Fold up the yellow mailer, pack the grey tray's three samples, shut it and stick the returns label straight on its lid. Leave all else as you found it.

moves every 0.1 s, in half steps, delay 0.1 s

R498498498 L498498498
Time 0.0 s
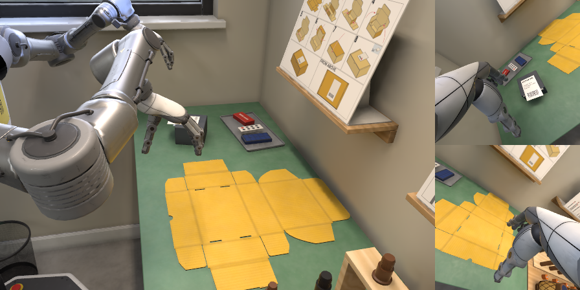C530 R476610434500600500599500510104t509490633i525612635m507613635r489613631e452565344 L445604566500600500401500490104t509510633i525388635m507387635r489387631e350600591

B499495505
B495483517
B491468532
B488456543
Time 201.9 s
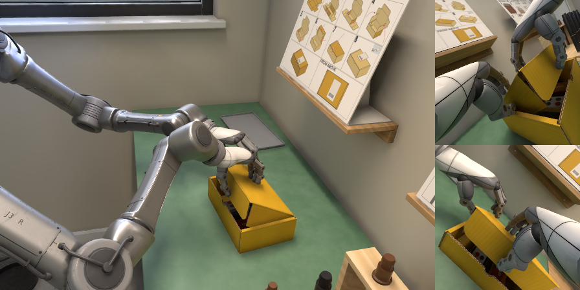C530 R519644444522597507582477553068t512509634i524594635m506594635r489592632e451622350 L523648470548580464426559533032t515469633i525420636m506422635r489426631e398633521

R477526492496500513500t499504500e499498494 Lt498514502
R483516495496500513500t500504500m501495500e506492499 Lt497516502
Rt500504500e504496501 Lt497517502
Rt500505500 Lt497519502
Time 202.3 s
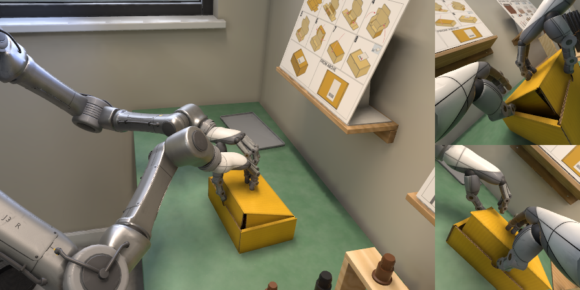C530 R516647443519598507583481553071t512511634i524597635m505598635r489587632e450624348 L524648470548580464426559534035t515470633i525419636m506419635r489418631e398632521

R498498500500500500500t500507499 L498498500500500500500t497520501
Rt500508499i500489500m501490499 Lt496522501
Rt500509499i500490500 L498504500t497520501
Rt500504500i500494500m500496500 Lt497519501
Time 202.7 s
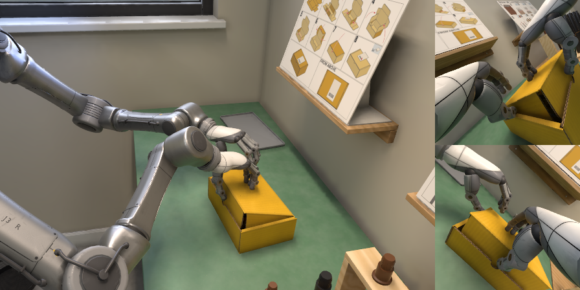C530 R516646443520598507583479552067t512511634i525593635m506594635r489587632e449624348 L524647470548580464427559534041t514476633i525419636m506419635r489418631e398632522

Rt500504500
Rt500504500 Lt497519501
R489510496494498511500t500504500m500496500
R477518492488496524500t500504500 Lt497520500
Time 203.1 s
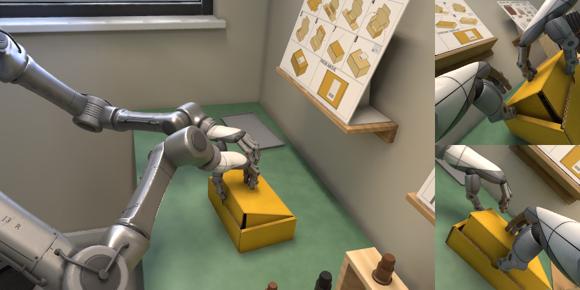C530 R516646443519598507583480552067t512511634i524593635m506594635r489587632e450624348 L524646470548580464427559534042t514477634i525419636m506419635r489418631e398632522

R473524491486496534500t500506500i500492500m501493499r500498500
R477524492486498536500t500497500i500498500m501497500r500505500 Lt497520500
R487516496489500529500i500501500
Ri500503501 Lt497520500
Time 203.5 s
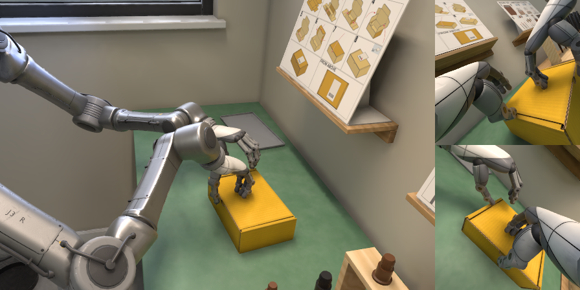C530 R511650441500600500584501555059t513515634i524589635m507590635r489587632e453621350 L524646469548580464427559534043t514478634i525419636m506419635r489418631e398632522

Lt497521500
R500500500500500498500i501502500m500500501 L500498500500500500500
hold
hold
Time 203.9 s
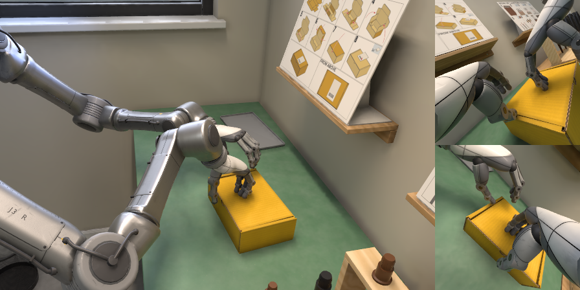C530 R511650441495600498584505554064t512511634i525591636m507591635r489592632e454619351 L524645469548580464427559534047t513483634i525419636m506419635r489418631e399632522

Rm500501501
Ri500499500 Lt498514500
Lt498513500
R496504499500500502500m500502501 L496508501t498512500
hold
R496504499500500502500 Lt498511500
Lt498510500
hold
Lt498509500
R498496498t501503500i500496500m500497500r500497500 L491494507t500501500i500504500m500503500r500503500
